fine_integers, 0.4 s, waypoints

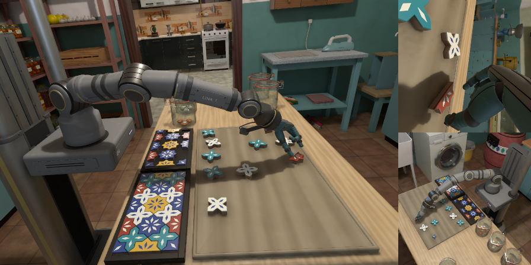R 754 -93 832, 43 -41 -81, 71 71 2, 35, tips 13 7 105, 13 72 105, 6 36 62. Base. Camera 491 -727 1223, -4 90 -44, 100 1 -8
75435,-9315,83209,9749,23408,-2981,3478,1266,653,10464,1265,7170,10536,565,3611,6243,0,0,0

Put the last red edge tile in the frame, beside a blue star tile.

75965,-9560,82804,9820,23251,-3038,3525,1270,640,10463,1272,7129,10535,565,3669,6185,0,63,1
